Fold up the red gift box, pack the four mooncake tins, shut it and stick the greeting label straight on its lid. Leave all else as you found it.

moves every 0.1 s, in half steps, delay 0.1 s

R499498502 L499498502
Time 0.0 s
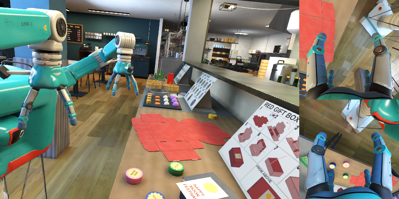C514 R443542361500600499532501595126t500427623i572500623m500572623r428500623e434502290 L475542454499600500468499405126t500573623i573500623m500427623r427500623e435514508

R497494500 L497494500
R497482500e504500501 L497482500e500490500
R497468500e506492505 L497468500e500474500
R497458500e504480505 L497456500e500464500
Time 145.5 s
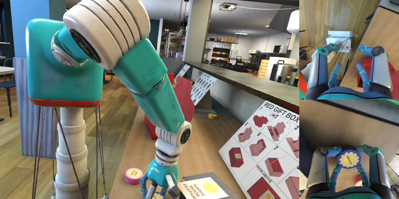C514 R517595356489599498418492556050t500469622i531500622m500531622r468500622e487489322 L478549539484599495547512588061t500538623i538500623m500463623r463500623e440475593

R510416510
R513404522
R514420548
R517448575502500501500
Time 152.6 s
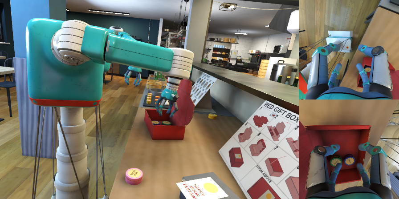C514 R529570471483599497418488556064t500462623i538500623m500539623r462500623e526504405 L478549539484599495547512588061t500538623i538500623m500463623r463500623e440475593

R515498396500502507500e505494406
R505498396498504506500
R492498397498504503500
R481500398499506502500
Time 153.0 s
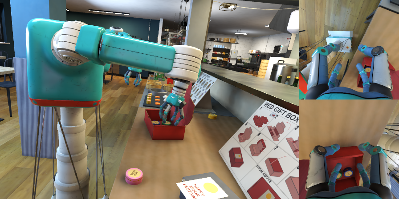C514 R531571448479598496420485558064t500462623i538500623m500539623r462500623e527503384 L478549539484599495547512588061t500538623i538500623m500463623r463500623e440475593

R471504401500508503500
R463504403500510503500
R459504405500510500500
R458504406500510500500
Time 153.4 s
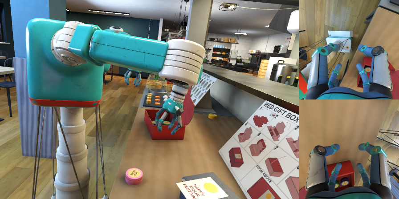C514 R525572427478597498424484563064t500462623i538500623m500539623r462500623e522501362 L478549539484599495547512588061t500538623i538500623m500463623r463500623e440475593

R458504406499510502500
R457504403499510502500e445470419
R457504403500510500500
R456504405500510500500
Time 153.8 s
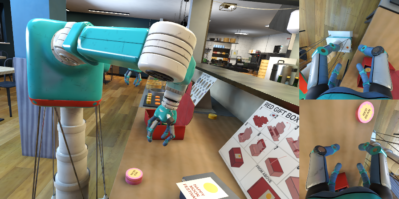C514 R516573405477597500429484569064t500462623i538500623m500539623r462500623e511497342 L478549539484599495547512588061t500538623i538500623m500463623r463500623e440475593

R456504405500510500500
R458504406499510502500
R465504419499508502500
R474502441500506500500
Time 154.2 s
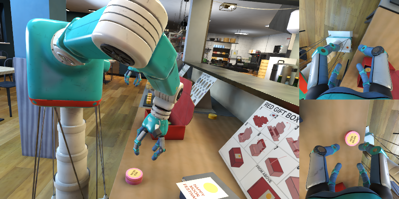C514 R506575385477597501435484574064t500462623i538500623m500539623r462500623e494489327 L478549539484599495547512588061t500538623i538500623m500463623r463500623e440475593

R485500466
hold
hold
hold
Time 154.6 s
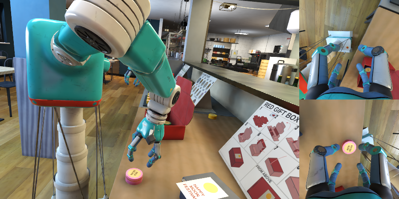C514 R504575379477597502436484575064t500462623i538500623m500539623r462500623e487485323 L478549539484599495547512588061t500538623i538500623m500463623r463500623e440475593

R495512504500490500500t500497501i503500500m500503500r496500500
R492530507498480499500t500495501i505500500m500505500r494500500
R489546512500472500500t500495500
R488556513500468500500
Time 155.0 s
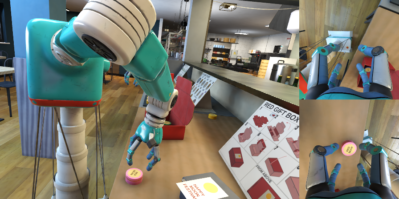C514 R503580380477597499429484568070t500458624i541500623m500541623r459500623e489488324 L478549539484599495547512588061t500538623i538500623m500463623r463500623e440475593

R487554508500474500500
R488546503500486500500i501500500
R490540500
R491532498
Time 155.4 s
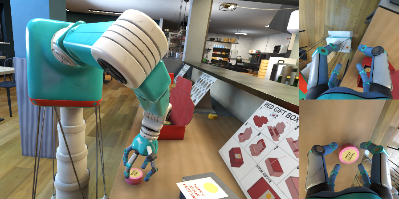C514 R501592381477597496419484556074t500456623i543500623m500543623r457500623e495497327 L478549539484599495547512588061t500538623i538500623m500463623r463500623e440475593

R493518500
hold
R498498499
hold
hold
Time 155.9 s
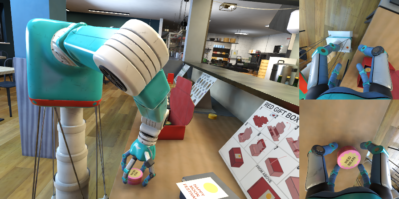C514 R500596381478597496419484557074t500456623i543500623m500543623r457500623e495500327 L478549539484599495547512588061t500538623i538500623m500463623r463500623e440475593

hold
Rt500508500i492500500m500492500r508500500
Rt500512500i488500500m500488500r512500500
Rt500512500i488500500m500488500r512500500
Rt500511500i489500500m500489500r512500500
Rt500504499i494500498m500493498r506500498
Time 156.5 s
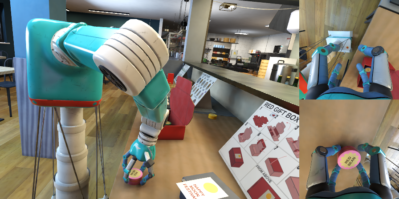C514 R500596381478597496419484557055t500466623i534500624m500534624r465500623e495500327 L478549539484599495547512588061t500538623i538500623m500463623r463500623e440475593

Rt500509497i486500495m500484495r515500495
Rt500516493i477500490m500475489r524500490
Ri477500490r524500490
Rt500516494
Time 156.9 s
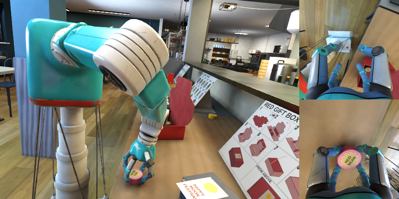C514 R500596381478597496419484557050t500468623i531500623m500532623r468500623e495500327 L478549539484599495547512588061t500538623i538500623m500463623r463500623e440475593

Ri478500492
R503484500
R509458502
R515430506
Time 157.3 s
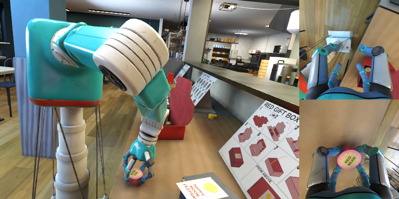C514 R500595381477597496419484557050t500469623i531500622m500532623r468500623e495499327 L478549539484599495547512588061t500538623i538500623m500463623r463500623e440475593

R522410511
R530412527e507456508
R536430552e534480528
R541454573e553510542
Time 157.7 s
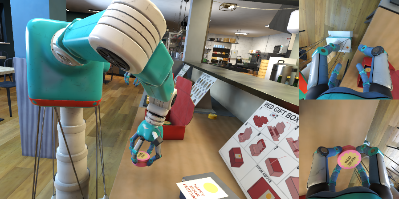C514 R505578384478597496419484556050t500469623i531500622m500532623r468500623e494490327 L478549539484599495547512588061t500538623i538500623m500463623r463500623e440475593

R543478587e567526557
R542490594e570532570
R541494595
R541496595
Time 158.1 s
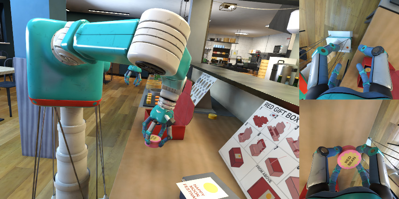C514 R514571402477597496419484556050t500469623i531500622m500532623r468500623e508494339 L478549539484599495547512588061t500538623i538500623m500463623r463500623e440475593

R541496595
R541496595
R541494595
R538494596
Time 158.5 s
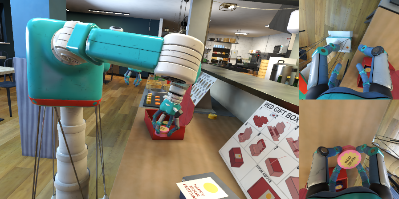C514 R523571424477597495419484556050t500469623i531500622m500532623r468500623e520500358 L478549539484599495547512588061t500538623i538500623m500463623r463500623e440475593

R536494596
R527494597e521506596
R513496600e514504598
R496496602
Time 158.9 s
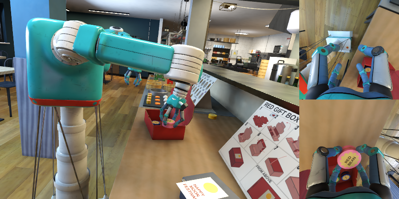C514 R531570445477597495419483556050t500469623i531500622m500532623r468500623e526503379 L478549539484599495547512588061t500538623i538500623m500463623r463500623e440475593

R482496601
R475506591
R474522573501500498500
R475548547
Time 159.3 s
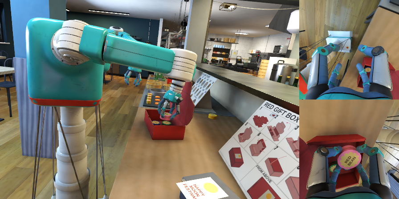C514 R528571467477597495419483556050t500469623i531500622m500532623r468500623e527506400 L478549539484599495547512588061t500538623i538500623m500463623r463500623e440474593

R478572519501500498500
R485576504e489540514
R491564498e491530508
R494550498
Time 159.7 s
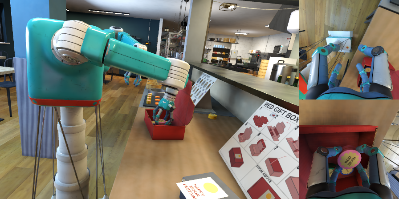C514 R524585474477597496419484556050t500469623i531500622m500532623r468500623e524514407 L478549539484599495547512588061t500538623i538500623m500463623r463500623e440475593

R497542498
R498528499
R498512499
hold
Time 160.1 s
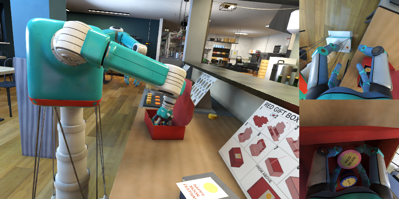C514 R523595474477597496419483556050t500469623i531500623m500532623r468500622e522519408 L478549539484599495547512588061t500538623i538500623m500463623r463500623e440475593

hold
R500498500
hold
hold
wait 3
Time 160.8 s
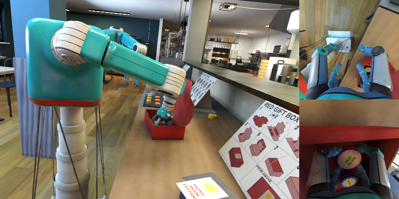C514 R524595474478597496419484556050t500469623i531500623m500532623r468500622e522519408 L478549539484599495547512588061t500538623i538500623m500463623r463500623e440475593

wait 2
Rt500515494i479499492m499478491r522499492
Rt500507498i489500497m500489497r511500497
Rt500499500i500500501m500500501r500500501
Rt500498500i501500500m500501500r499500500
Rt500497500i503500500m500502500r498500500
Rt500497500i503500499m500503499r497500499
R498496499t500497500i503500500m500503500r497500500
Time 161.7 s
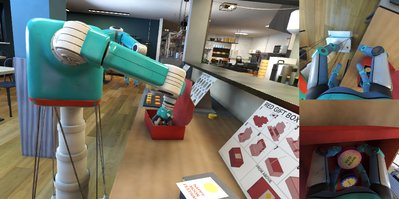C514 R524595474478597496419484556055t500466623i534500623m500534623r466500623e522519408 L478549539484599495547512588061t500538623i538500623m500463623r463500623e440475593

Rt500497500r497500500
Rt500497500
Rt500499500m500501500r499500500
hold
R500484500i501500500
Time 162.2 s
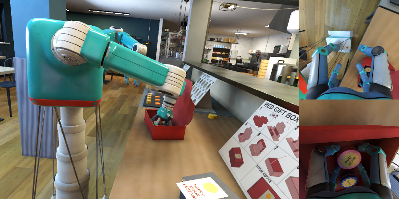C514 R524595474477597496419484556061t500463622i536500623m500537623r463500623e522519408 L478549539484599495547512588061t500538623i538500623m500463623r463500623e440475593

R500462500m500501500
R500442500t500499501i502500500
R503428500r499500501
R508418496
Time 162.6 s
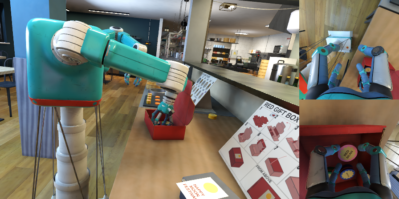C514 R524586474478597496419484556062t500462623i537500623m500538623r463500623e523515407 L478549539484599495547512588061t500538623i538500623m500463623r463500623e440475593

R508416489
R502426467500498500500e514452461
R493442440500496497500
R484456421500496497500
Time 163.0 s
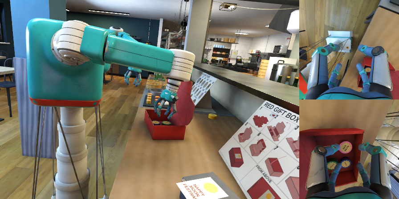C514 R525570468479598496418484555063t500462623i538500623m500538623r462500623e526505402 L478549539484599495547512588061t500538623i538500623m500463623r463500623e440475593

R480462413500496500500
R480464410500496500500
R481462408501496498500
R479462407501494498500
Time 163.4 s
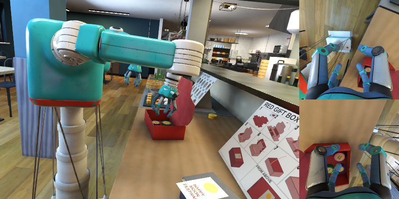C514 R522561449480598496416486553063t500462623i538500623m500538623r462500623e527499382 L478549539484599495547512588061t500538623i538500623m500463623r463500623e440475593

R478464409
R480464410498496499500
R481462411500494497500e464462418
R482466420
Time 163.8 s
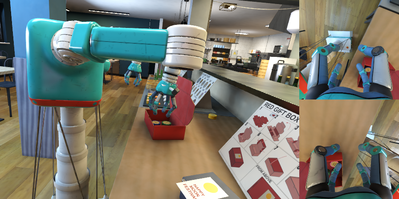C514 R518554429482598495414487550063t500462623i538500623m500538623r462500623e522493362 L478549539484599495547512588061t500538623i538500623m500463623r463500623e440475593

R487474438500496500500
R490484463
R495492486
hold
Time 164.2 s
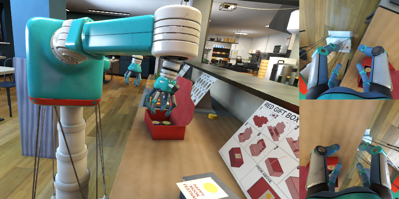C514 R515549417483598495413487547063t500462623i538500623m500538623r462500623e515487349 L478549539484599495547512588061t500538623i538500623m500463623r463500623e440474593

R500498500
hold
B500500497
B501500490
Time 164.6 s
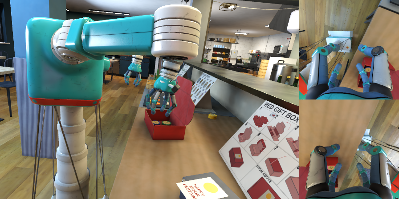C514 R515549417483598495413487547063t500462623i538500623m500538623r462500623e515487348 L478549539484599495547512588061t500538623i538500623m500463623r463500623e440474593

B502500478
B503499466
R497498498 L500498497 B503498457
B504497450
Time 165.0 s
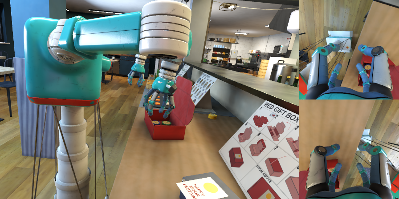C514 R513549411483598496417487554063t500462623i538500623m500538623r462500623e509487344 L485549536483599496553512584061t500538623i538500623m500463623r463500623e449474593

B505496443
R501498498 B505494438
B506492434
R498498499 B506489432
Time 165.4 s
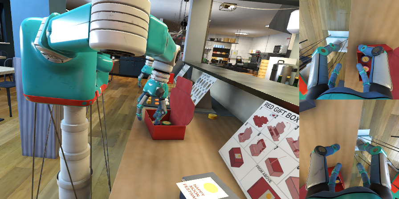C514 R505549396482598500429487569063t500462623i538500623m500538623r462500623e489487332 L501549524483599499568512572061t500538623i538500623m500463623r463500623e475474587

L502498497 B506487433
B506485433
B506482434
B506480437
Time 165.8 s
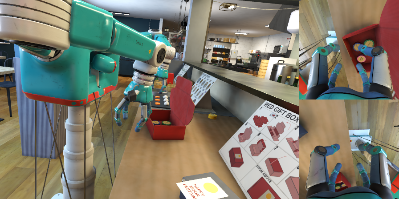C514 R492549380483598504447487584063t500462623i538500623m500538623r462500623e462487321 L519549505483599504583512554061t500538623i538500623m500463623r463500623e508474573

B506477440
B506475445
B507473451
L499498502 B507471455
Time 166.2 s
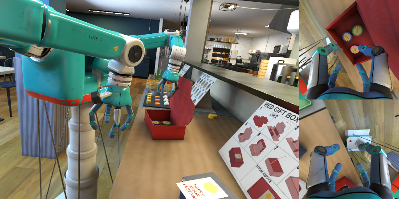C514 R478549370484598507465487593063t500462623i538500623m500538623r462500623e435487318 L529549486484599507592512536061t500538623i538500623m500463623r463500623e534474554

B508469465
B508467476
B507466490
R502498501 L499498502 B505465503
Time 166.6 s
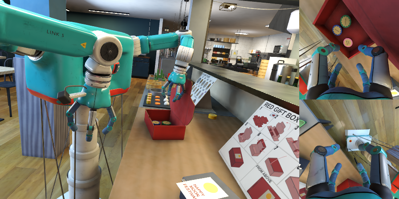C514 R468549364485598510478487597063t500462623i538500623m500538623r462500623e416487319 L535549472485599509597512523061t500538623i538500623m500463623r463500623e550474537

L496496505
hold
R497496500
hold
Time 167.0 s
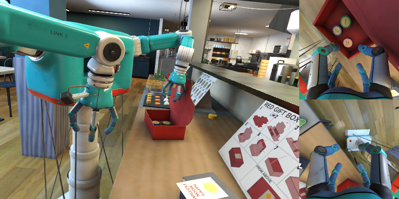C514 R469549364485598509477487596063t500462623i538500623m500538623r462500623e418487318 L535549473485599509596512524061t500538623i538500623m500463623r463500623e550474538

hold
hold
L497470500t500501500m500499500r499500500 B500500500
L494438501
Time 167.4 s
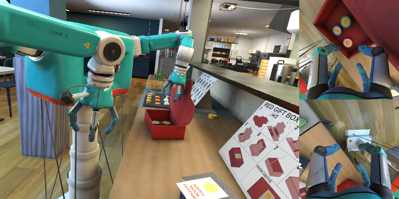C514 R470549364485598509477487596063t500462623i538500623m500538623r462500623e418487318 L535549473485598509596512525061t500538623i538500623m500463623r463500623e550474538

L488412503
L492400504500498500500
L497396508500496500500
L502400517501494498500e473458523
